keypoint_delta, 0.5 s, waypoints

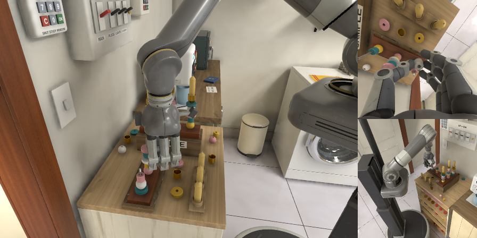R -44 412 508, -1 100 0, 26 0 -96, 19, tips 0 -19 175, 30 15 177, 0 24 178, -30 15 177. Base. Camera 564, 1 48 87, 100 -2 0

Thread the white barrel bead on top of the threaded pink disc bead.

R454427573509502475502499504t500505498i500501500m500493498r500500500
